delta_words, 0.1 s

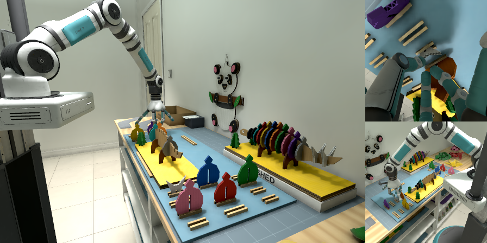R -153 280 1126, 0 100 0, 40 0 -91, 14, tips 0 -15 146, 113 -37 129, 8 12 147, -9 13 147, -112 -37 129. Base. Camera 371, 0 22 97, 100 1 0

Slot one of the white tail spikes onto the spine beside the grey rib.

R down 5 close 1i500500500m500500500r500500500l500500500 B500500500
